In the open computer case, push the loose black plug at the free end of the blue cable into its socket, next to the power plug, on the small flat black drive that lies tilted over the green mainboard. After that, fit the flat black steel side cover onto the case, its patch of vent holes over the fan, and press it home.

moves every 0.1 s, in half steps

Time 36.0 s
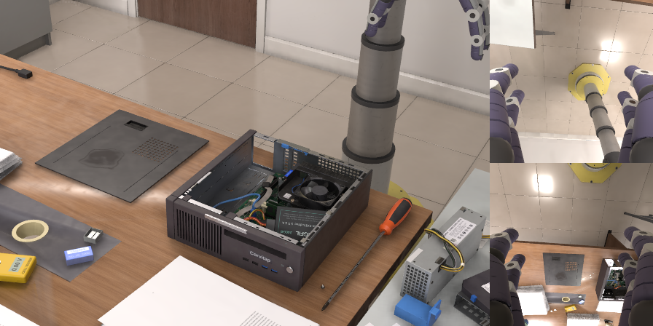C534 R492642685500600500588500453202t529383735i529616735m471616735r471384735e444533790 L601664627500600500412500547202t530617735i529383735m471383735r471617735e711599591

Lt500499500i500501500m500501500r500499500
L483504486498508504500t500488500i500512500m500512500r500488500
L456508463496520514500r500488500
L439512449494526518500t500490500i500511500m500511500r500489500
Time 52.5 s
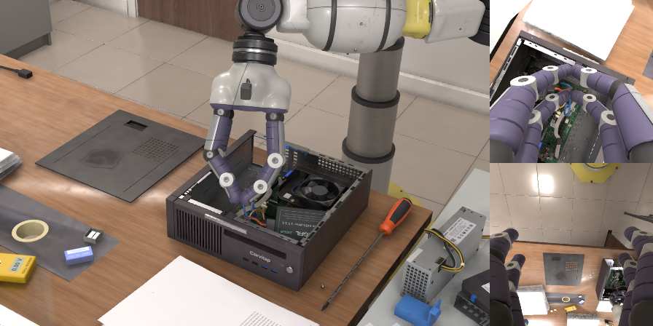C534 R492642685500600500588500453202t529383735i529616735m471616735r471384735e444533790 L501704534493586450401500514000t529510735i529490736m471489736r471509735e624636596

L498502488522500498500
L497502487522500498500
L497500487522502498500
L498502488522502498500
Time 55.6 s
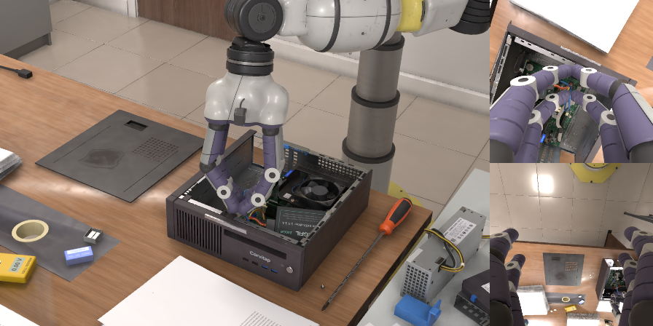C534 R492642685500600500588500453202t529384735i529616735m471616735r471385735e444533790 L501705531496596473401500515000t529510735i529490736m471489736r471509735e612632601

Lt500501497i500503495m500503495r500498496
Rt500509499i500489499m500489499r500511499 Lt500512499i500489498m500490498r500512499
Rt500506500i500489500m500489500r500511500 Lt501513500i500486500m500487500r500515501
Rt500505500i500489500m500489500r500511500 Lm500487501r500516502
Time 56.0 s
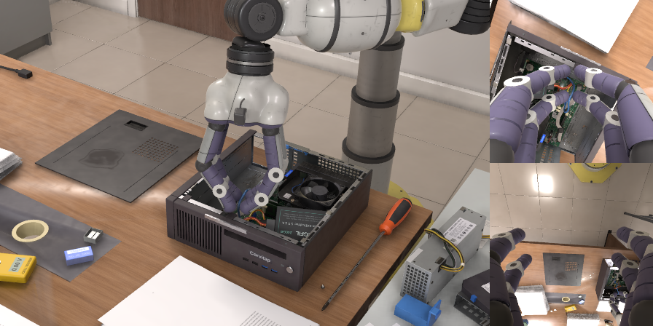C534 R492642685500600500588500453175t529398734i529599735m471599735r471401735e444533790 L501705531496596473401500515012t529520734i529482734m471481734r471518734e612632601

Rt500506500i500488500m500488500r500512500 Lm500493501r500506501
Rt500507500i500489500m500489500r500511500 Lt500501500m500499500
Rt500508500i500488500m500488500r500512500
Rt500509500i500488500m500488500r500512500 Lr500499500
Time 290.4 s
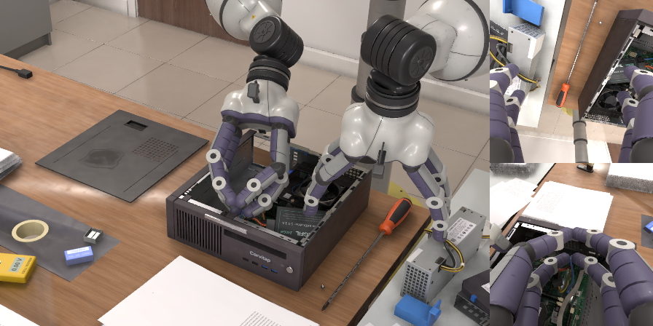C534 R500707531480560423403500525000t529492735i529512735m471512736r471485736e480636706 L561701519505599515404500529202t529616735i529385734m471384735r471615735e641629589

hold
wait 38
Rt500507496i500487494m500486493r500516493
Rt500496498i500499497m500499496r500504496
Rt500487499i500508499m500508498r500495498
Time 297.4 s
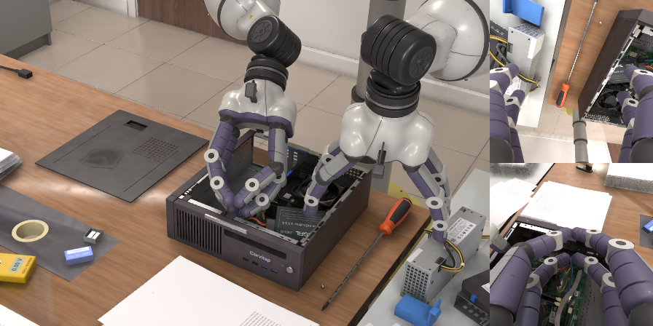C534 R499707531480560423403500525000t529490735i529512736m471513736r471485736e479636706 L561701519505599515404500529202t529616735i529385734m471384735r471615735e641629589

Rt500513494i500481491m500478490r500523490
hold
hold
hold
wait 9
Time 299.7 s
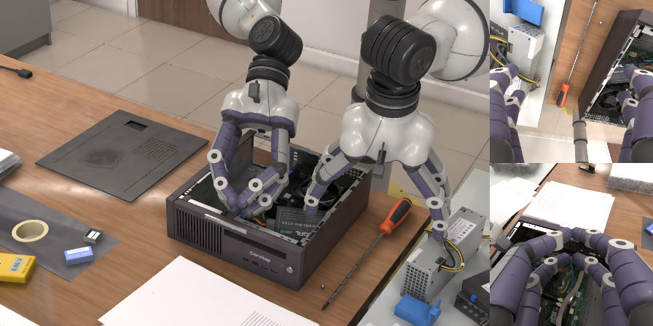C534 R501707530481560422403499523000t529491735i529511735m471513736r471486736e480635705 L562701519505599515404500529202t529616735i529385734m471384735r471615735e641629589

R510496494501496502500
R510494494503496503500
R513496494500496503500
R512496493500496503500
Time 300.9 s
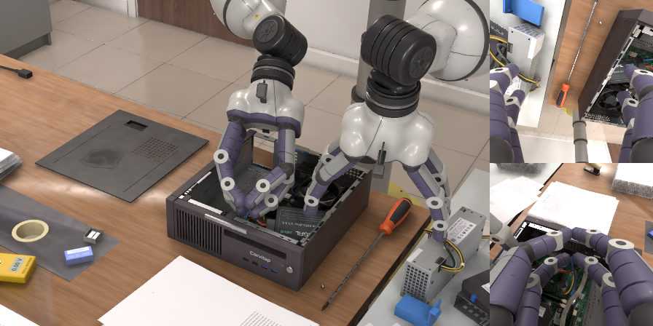C534 R503706529481560422402497521000t529491735i529511735m471513736r471486736e483635704 L561701519505599515404500529202t529616735i529385734m471384735r471615735e641629589

R490506506499506496500
R490506506499506496500
hold
hold
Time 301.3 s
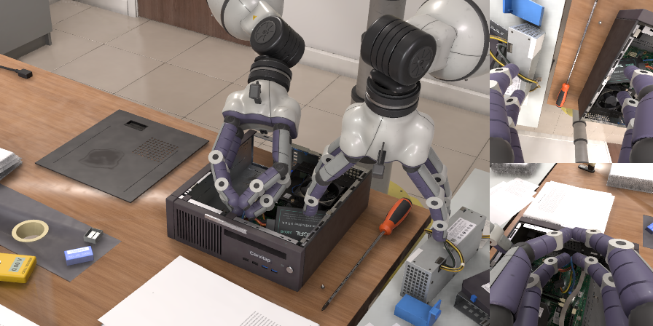C534 R501707530480560423403500525000t529491735i529511735m471513736r471486736e481636705 L561701519505599515404500529202t529616735i529385734m471384735r471615735e641629589

hold
hold
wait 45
R497502500
R494504499498500501500
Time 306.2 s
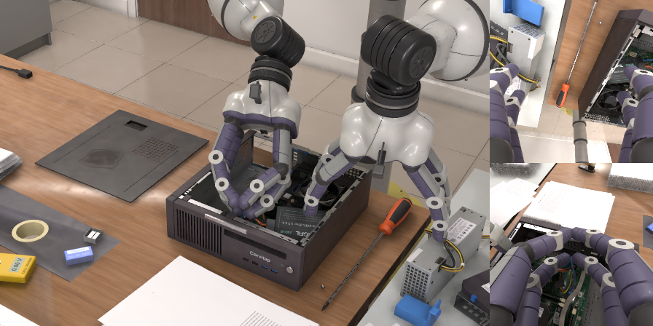C534 R501707530480560423403500525000t529491735i529511735m471513736r471486736e481636705 L561701519505599515404500529202t529616735i529385734m471384735r471615735e641629589

R494506499
R494506499497500500500
R494504499e496498501
R494502499497500503500
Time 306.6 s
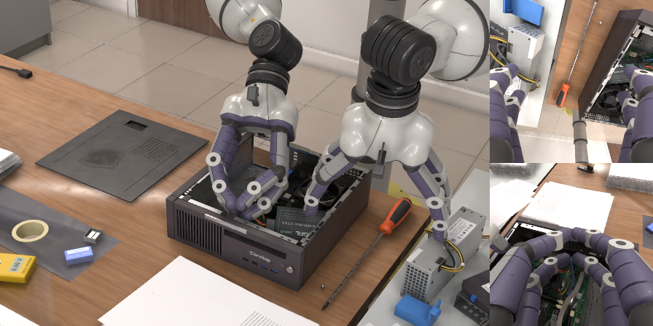C534 R500709530480559422403500525000t529491735i529511735m471513736r471486736e481637706 L561701519505599515404500529202t529616735i529385734m471384735r471615735e641629589

R496502498
R494504499497500500500
hold
hold
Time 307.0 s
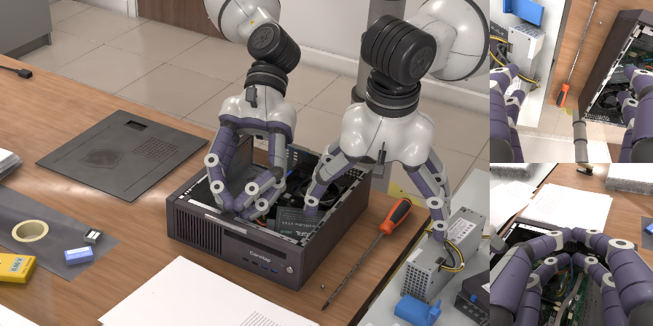C534 R499709530480557421403500525000t529491735i529511735m471513736r471486736e480638706 L561701519505599515404500529202t529616735i529385734m471384735r471615735e641629589

hold
hold
hold
hold
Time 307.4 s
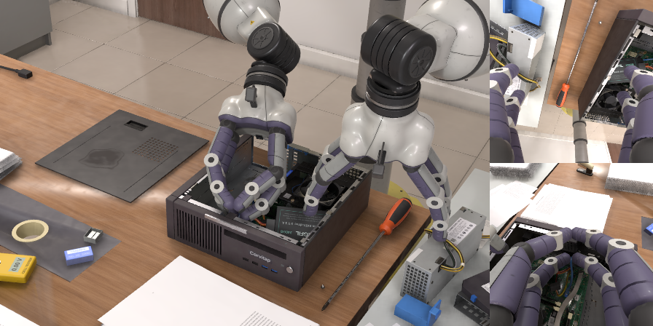C534 R499709530480557421403500525000t529491735i529511735m471513736r471486736e480638706 L561701519504599515404500529202t529616735i529385734m471384735r471615735e641629589

hold
hold
hold
hold
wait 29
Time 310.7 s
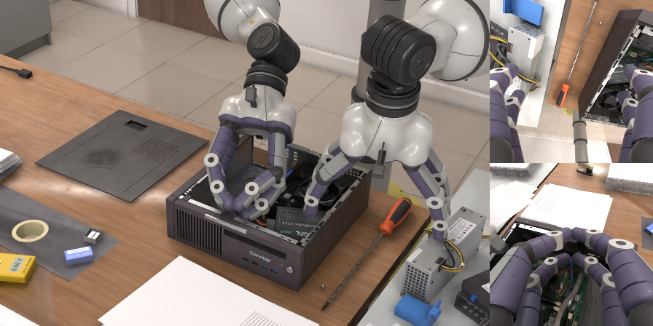C534 R499709530480557421403500525000t529491735i529511735m471513736r471486736e480638706 L561701519505599515404500529202t529616735i529385734m471384735r471615735e641629589

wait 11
R500498500
R500496500
R501494502
R503492500
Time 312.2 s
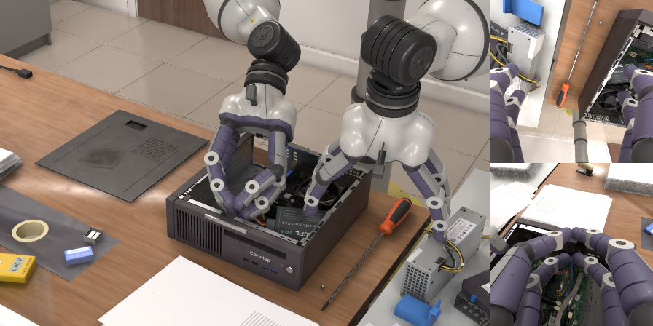C534 R499708530480557421403500525000t529491735i529511735m471513736r471486736e479637706 L561701519505599515404500529202t529616735i529385734m471384735r471615735e641629589

R503492500
R503494500
hold
hold
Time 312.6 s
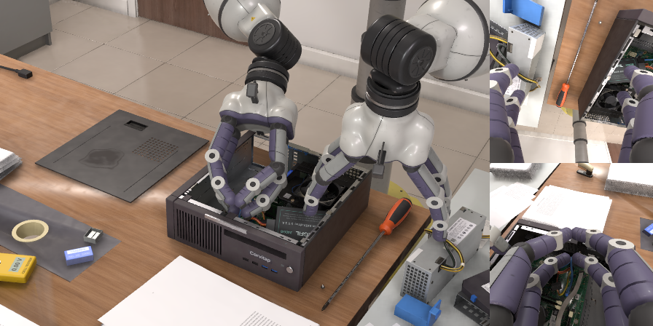C534 R499707530480557421403500525000t529491735i529511735m471513736r471486736e479637706 L561701519505599515404500529202t529616735i529385734m471384735r471615735e641629589

hold
hold
hold
hold
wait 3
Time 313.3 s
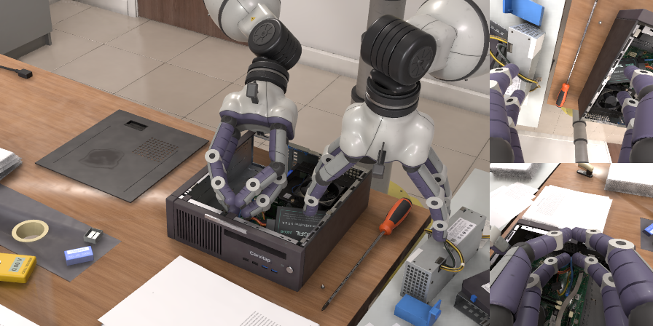C534 R499707530480557421403500525000t529491735i529511735m471513736r471486736e479637706 L561701519505599515404500529202t529616735i529385734m471384735r471615735e641629589

hold
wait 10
R499500498
R499498496
R498498494
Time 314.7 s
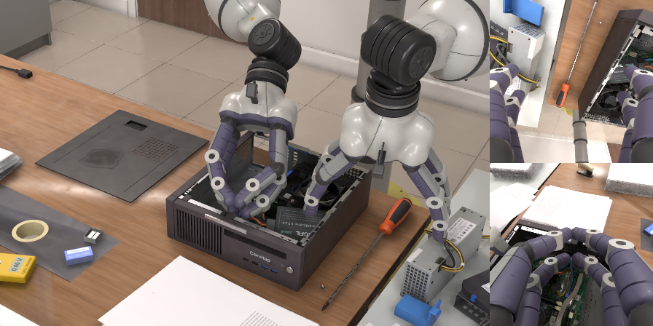C534 R499707529480557421403500525000t529491735i529511735m471513736r471486736e480637706 L561701519505599515404500529202t529616735i529385734m471384735r471615735e641629589

R498498494
R498500494
R498500494
hold
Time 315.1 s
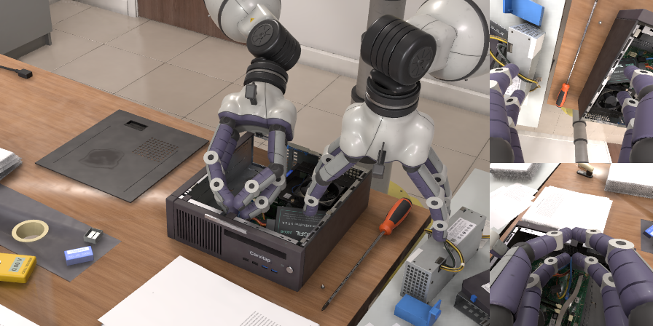C534 R499707528480557421403500525000t529491735i529511735m471513736r471486736e481637706 L561701519505599515404500529202t529616735i529385734m471384735r471615735e641629589

hold
hold
hold
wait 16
R500502500
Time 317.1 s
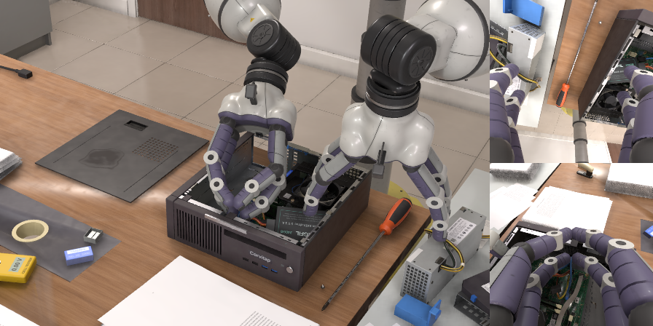C534 R499706528480557421403500525000t529491735i529511735m471513736r471486736e481637706 L561701519505599515404500529202t529616735i529385734m471384735r471615735e641629589

R498504501
R496506501
R496506501
R496506501
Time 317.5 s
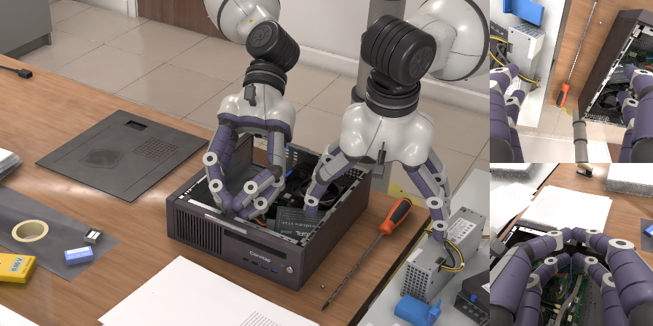C534 R498708529480557421403500525000t529491735i529511735m471513736r471486736e481637706 L561701519505599515404500529202t529616735i529385734m471384735r471615735e641629589

hold
R497502500
hold
hold
R500500500
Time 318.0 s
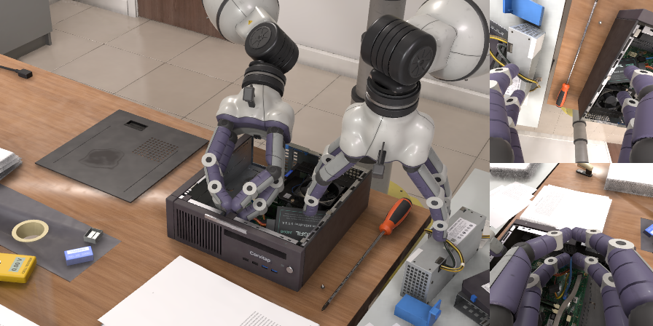C534 R498708529480557421403500525000t529491735i529511735m471513736r471486736e480638706 L561701519505599515404500529202t529616735i529385734m471384735r471615735e641629589

hold
hold
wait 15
R500502500
R501504502
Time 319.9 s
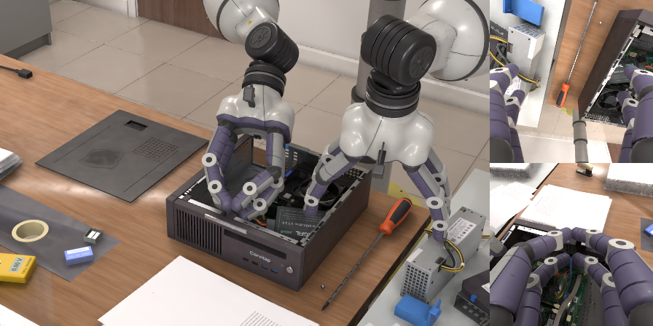C534 R498708529480557421403500525000t529491735i529511735m471513736r471486736e480638706 L561701519505599515404500529202t529616735i529385734m471384735r471615735e641629589

R501504502
R500504500
hold
hold
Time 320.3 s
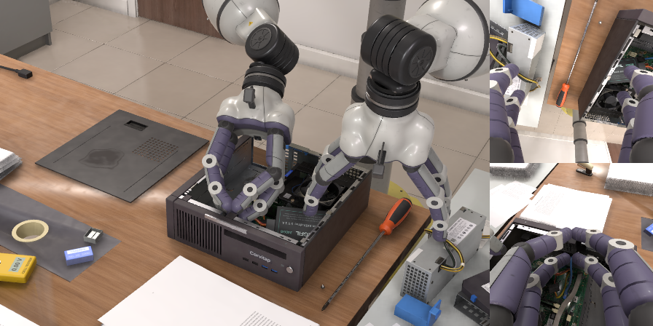C534 R498709529480557421403500525000t529491735i529511735m471513736r471486736e480638706 L561701519505599515404500529202t529616735i529385734m471384735r471615735e641629589

hold
hold
hold
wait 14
R503500500
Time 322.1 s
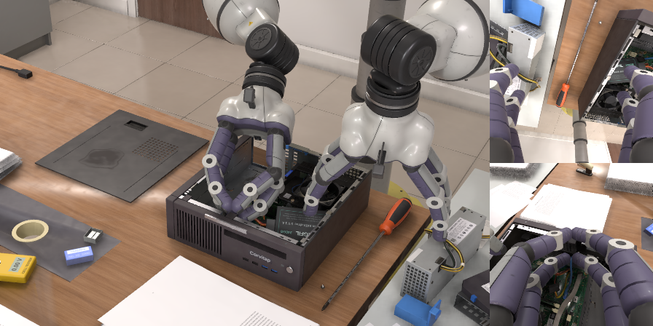C534 R498709529480557421403500525000t529491735i529511735m471513736r471486736e480638706 L561701519505599515404500529202t529616735i529385734m471384735r471615735e641629589

hold
R503502500
R503502500
hold
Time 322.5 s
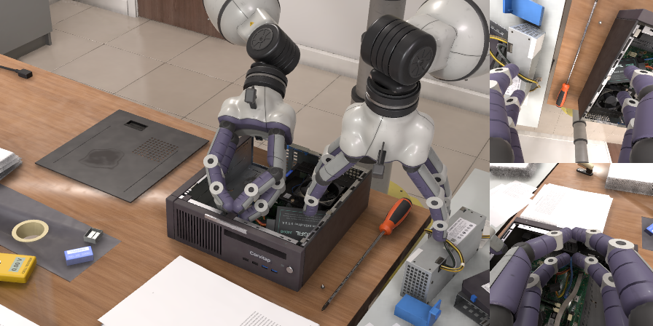C534 R499709529480557421403500525000t529491735i529511735m471513736r471486736e480639706 L561701519505599515404500529202t529616735i529385734m471384735r471615735e641629589

R504500499
Re505492496
hold
hold
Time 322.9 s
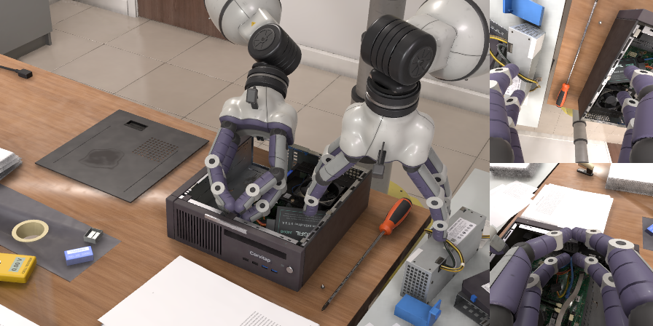C534 R499709529480557421403500525000t529491735i529511735m471513736r471486736e481637706 L562701519505599515404500529202t529616735i529385734m471384735r471615735e641629589

hold
hold
hold
hold
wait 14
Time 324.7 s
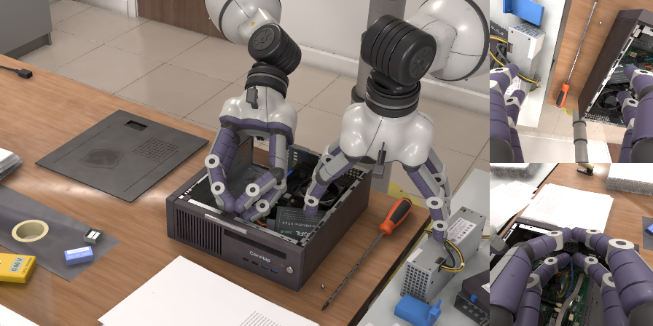C534 R499709529480557421403500525000t529491735i529511735m471513736r471486736e481637706 L561701519505599515404500529202t529616735i529385734m471384735r471615735e641629589

hold
R503498500
R504496499
R504496499
R503498500
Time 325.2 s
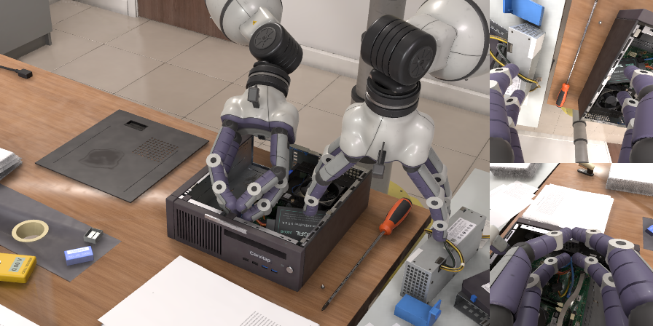C534 R500709529480557421403500525000t529491735i529511735m471513736r471486736e481637706 L561701519505599515404500529202t529616735i529385734m471384735r471615735e641629589

R503496500
R503496500
R503496500
R503496500
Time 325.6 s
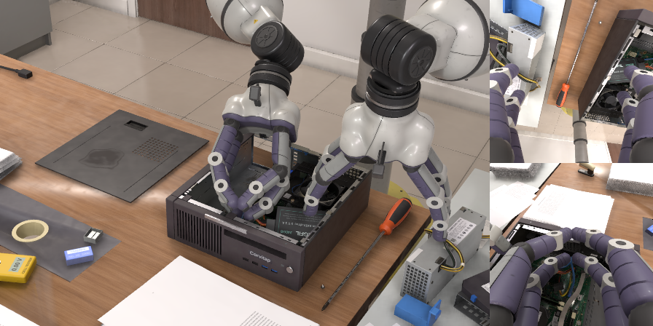C534 R501708529480557421403500525000t529491735i529511735m471513736r471486736e481637706 L561701519505599515404500529202t529616735i529385734m471384735r471615735e641629589

R503496500
hold
hold
hold
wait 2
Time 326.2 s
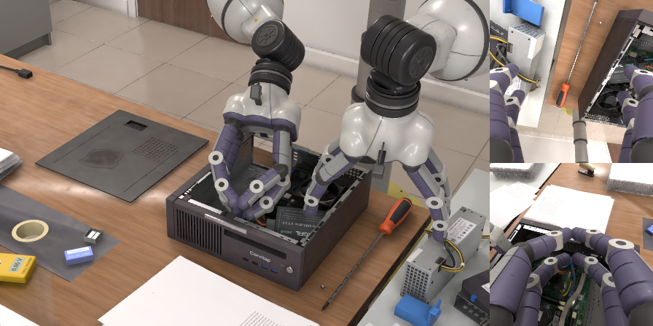C534 R501707529480557421403500525000t529491735i529511735m471513736r471486736e481637706 L561701519505599515404500529202t529616735i529385734m471384735r471615735e641629589

hold
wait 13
Rt500511495i500483492m500480491r500521491
Rt500503497i500492495m500489494r500512494
Rt500492499i500504498m500502497r500499497
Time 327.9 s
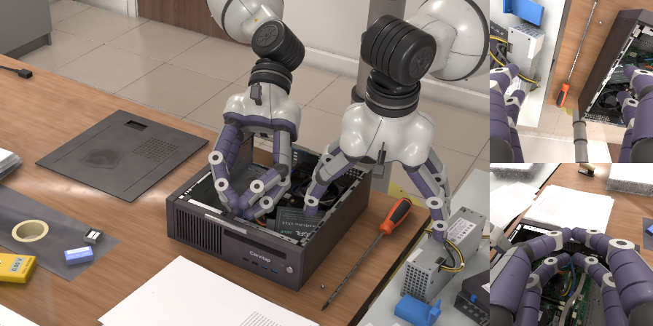C534 R501707529480557421403500525000t529490734i529511734m471513736r471486735e481637706 L561701519505599515404500529202t529616735i529385734m471384735r471615735e641629589

Rt500488500i500510500m500509499r500493499
Ri500510501m500510500r500491500
hold
Rt500498500i500503500m500502500r500498500
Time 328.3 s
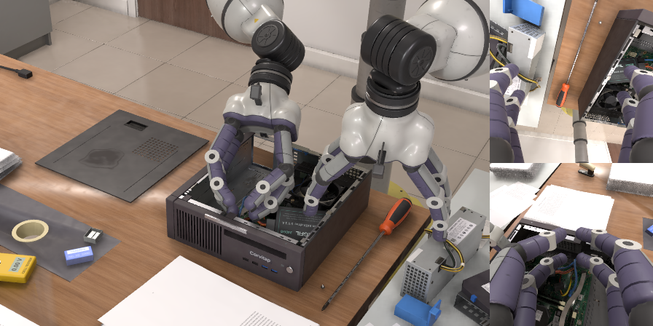C534 R501707529480557421403500525017t529479735i529521735m471523735r471477735e481637706 L561701519505599515404500529202t529616735i529385734m471384735r471615735e641629589

hold
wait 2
R497500500
R496500501
R494500502
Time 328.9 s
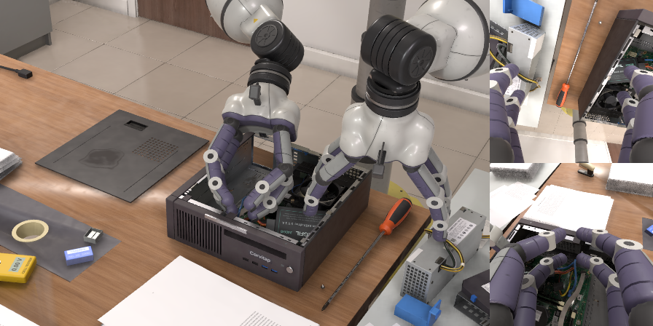C534 R500707529480557421403500525018t529478735i529522735m471522735r471478735e481637706 L561701519505599515404500529202t529616735i529385734m471384735r471615735e641629589

R496500501
R497500500
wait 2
R497498500
R496496501
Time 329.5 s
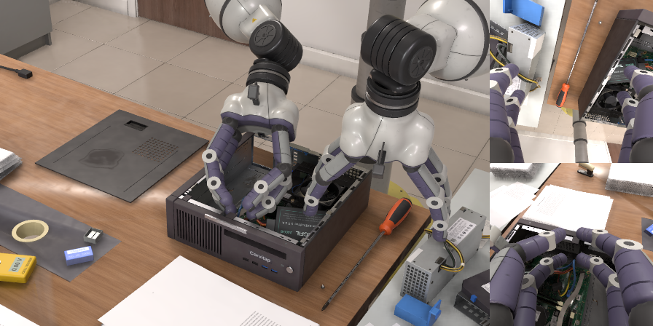C534 R500707529480557421403500525018t529478735i529522735m471522735r471478735e480637706 L561701519504599515404500529202t529616735i529385734m471384735r471615735e641629589

R496490501
R497486500
R497484500
R498486501
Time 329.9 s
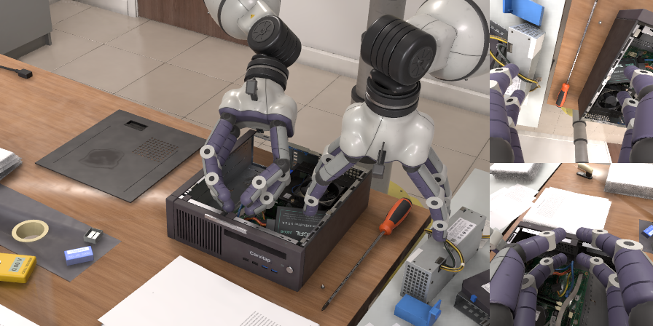C534 R499705529480557421403500525018t529478735i529522735m471522735r471478735e479636706 L561701519504599515404500529202t529616735i529385734m471384735r471615735e641629589

R498482501
R500480500
R500478500e497480497
R498476501t500494500i500506500m500505500r500494500
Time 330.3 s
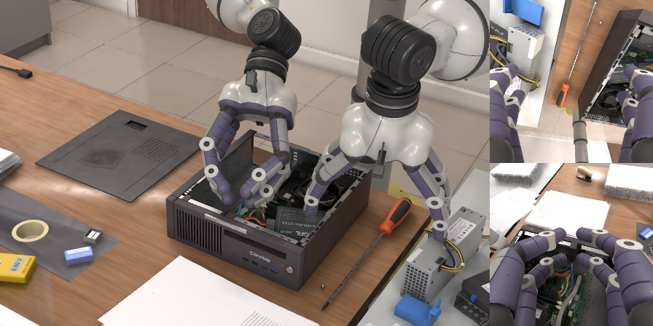C534 R499700530480557421403500525018t529478735i529522735m471522735r471478735e478633706 L561701519504599515404500529202t529616735i529385734m471384735r471615735e641629589

R492466509503502497500t500482500i500518500m500517500r500483500
R485460520508502494500t500476500i500525500m500525500r500475500
R477466529514504488500t500482500r500481500
R471480534518508485500
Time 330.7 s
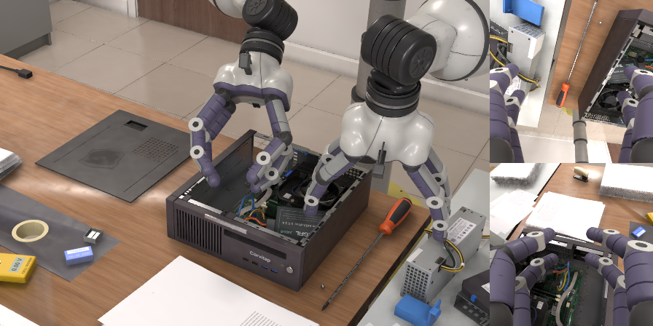C534 R496693534480562424404503527065t529454735i529545735m471545735r471455735e473628708 L561701519504599515404500529202t529616735i529385734m471384735r471615735e641629589

R471490537523510481500e488472505
R470496538525510479500e494474499
R467496538526512478500
R468502540528512477500
